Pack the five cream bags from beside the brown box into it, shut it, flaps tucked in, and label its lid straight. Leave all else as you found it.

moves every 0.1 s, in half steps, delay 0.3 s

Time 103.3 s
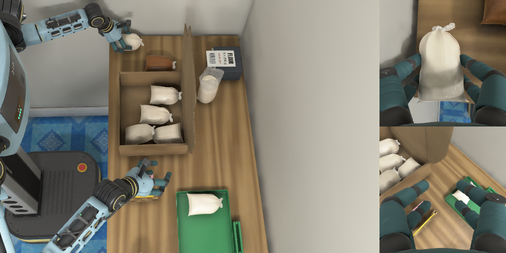C566 R498798344556567549574485435039t518472631i519528631m481528631r481472631e416756261 L460849500544589513512509401049t518529631i519464631m481462631r481532631e366799460

L514406437501502504500t500497500i500506500m500505500r500495500
L519422424t500497500i500505500m500504500r500496500
L520442427t500496500i500507500m500506500r500494500
L517460441500500502500t500492499i500512499m500511499r500489498
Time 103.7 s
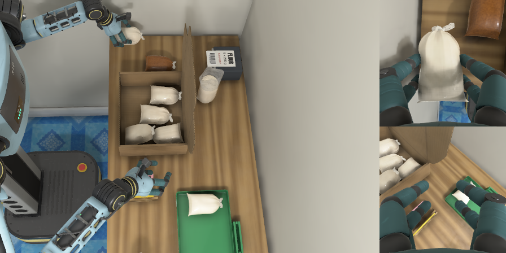C566 R498797344557567549574485435039t518472631i519528631m481528631r481472631e416756261 L461832494543589514512509401052t519530631i519463631m481461631r481533631e367799462

L508478463t500490498i500515498m500515499r500485498
Lm500514499
Lt500493498i500511498m500510499r500489498
Lt500495499i500508499m500507499r500493499
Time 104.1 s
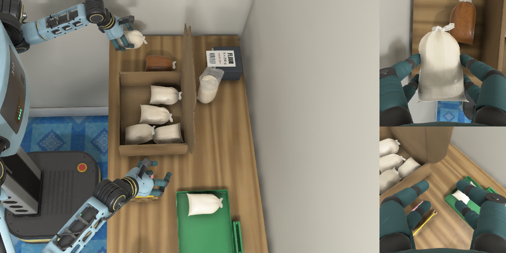C566 R498798344556567549574485435039t518472631i519528631m481528631r481472631e416756261 L464825484541590514512510401051t518530631i519463631m481461631r481533631e370800461

L498498500t500496499i500507499m500505499r500494499
Lt500497500i500506500m500505500r500495500
L502498489500502500500i500505500m500504500r500496500
L509498469t500496500i500508500m500507500r500493500
L519496440502504501500t501493499i500512499m500511499r500489498
